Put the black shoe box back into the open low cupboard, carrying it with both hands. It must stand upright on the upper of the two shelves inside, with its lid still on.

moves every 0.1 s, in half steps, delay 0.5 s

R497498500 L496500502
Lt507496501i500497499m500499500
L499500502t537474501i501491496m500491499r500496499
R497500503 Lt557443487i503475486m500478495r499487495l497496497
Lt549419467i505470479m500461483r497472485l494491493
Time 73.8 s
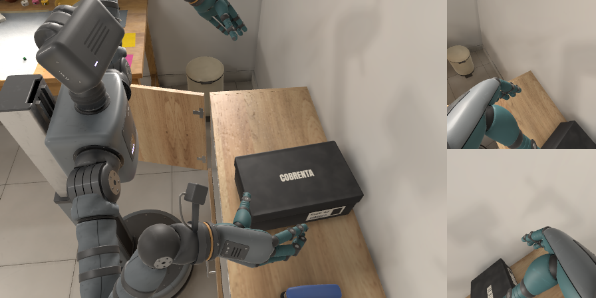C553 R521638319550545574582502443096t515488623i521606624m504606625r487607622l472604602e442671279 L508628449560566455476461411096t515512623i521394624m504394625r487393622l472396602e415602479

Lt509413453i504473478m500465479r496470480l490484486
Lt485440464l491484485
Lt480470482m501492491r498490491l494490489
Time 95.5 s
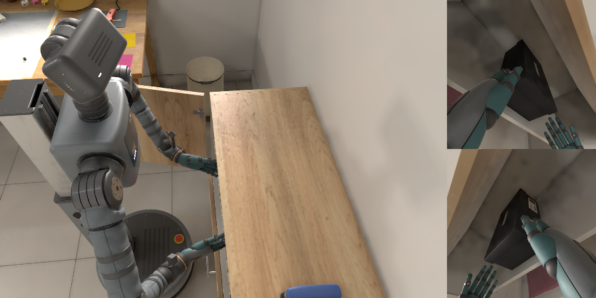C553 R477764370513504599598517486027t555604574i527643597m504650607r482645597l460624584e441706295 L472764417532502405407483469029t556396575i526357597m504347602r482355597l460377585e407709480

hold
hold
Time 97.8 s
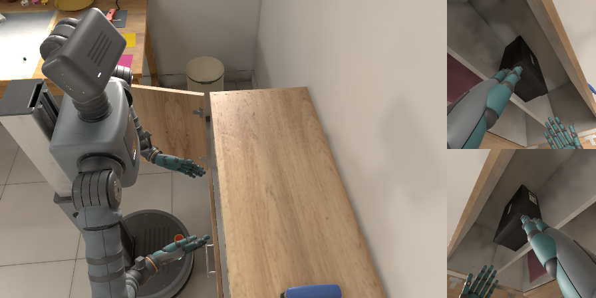C553 R462763369513503599598517487028t555604574i527643597m504650606r482645597l460624584e435705293 L458763416531502405406483469029t556396575i526357597m504347602r482355597l460377585e400706480

hold
hold
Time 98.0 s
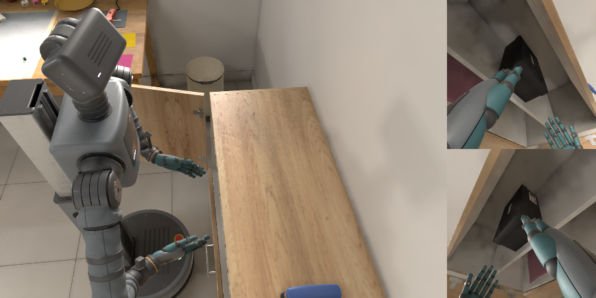C553 R462763369513503599598517487028t555604574i527643597m504650606r482645597l460624584e435705293 L458763416531502405406483469029t556396575i526357597m504347602r482355597l460377585e400706480

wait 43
Rm500499500
Rm500503496
Rm500504495
hold
hold
hold
hold
hold
hold
hold
hold
hold
hold
hold
hold
hold
hold
hold
hold
hold
hold
hold
hold
hold
hold
hold
hold
hold
hold
hold
hold
hold
hold
hold
Rm500499500
Rm500503496
Rm500504495
hold
hold
hold
hold
hold
hold
hold
hold
hold
hold
hold
hold
hold
hold
hold
hold
hold
hold
hold
hold
hold
hold
hold
hold
hold
hold
hold
hold
hold
hold
hold
hold
hold
Rm500499500
Rm500503496
Rm500504495
done
